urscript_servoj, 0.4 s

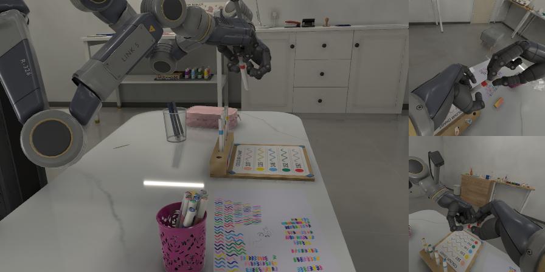R joints 19 33 -49 110 29 -61 35, 500 61 311, 17 62 -77, 89 24 39, 4, tips 15 37 124, 24 56 125, 6 57 125, -10 43 56, -22 42 51. L joints 45 51 -56 86 83 -78 23, 507 92 262, -37 -65 -66, -92 35 17, 14, tips 17 -27 106, 17 -67 107, 6 -43 74, -10 -40 66, -22 -38 59. Torso joints 378. Base. Camera 550 -766 404, -16 93 -33, 99 15 -3
servoj([0.3262, 0.5731, -0.8488, 1.9155, 0.5056, -1.0581, 0.6168]) # right
rq_move(243) # right
set_thumb([0.015, 0.037, 0.124]) # right
set_index([0.024, 0.056, 0.125]) # right
set_middle([0.006, 0.057, 0.125]) # right
set_ring([-0.010, 0.043, 0.056]) # right
set_little([-0.022, 0.042, 0.051]) # right
servoj([0.7797, 0.8885, -0.9856, 1.5027, 1.4428, -1.3628, 0.4002]) # left
rq_move(219) # left
set_thumb([0.017, -0.027, 0.106]) # left
set_index([0.017, -0.067, 0.107]) # left
set_middle([0.006, -0.043, 0.074]) # left
set_ring([-0.010, -0.040, 0.066]) # left
set_little([-0.022, -0.038, 0.059]) # left
set_torso([0.378])
set_base([0.000, 0.000, 0.0000])

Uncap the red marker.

rq_move(255) # right
set_thumb([0.014, 0.044, 0.122]) # right
set_index([0.023, 0.054, 0.124]) # right
set_middle([0.006, 0.053, 0.123]) # right
set_ring([-0.010, 0.043, 0.055]) # right
set_little([-0.021, 0.042, 0.051]) # right
servoj([0.7791, 0.8885, -0.9854, 1.5018, 1.4427, -1.3621, 0.3999]) # left
rq_move(238) # left
set_thumb([0.017, -0.032, 0.106]) # left
set_index([0.017, -0.062, 0.107]) # left
set_middle([0.006, -0.044, 0.073]) # left
set_little([-0.021, -0.038, 0.059]) # left
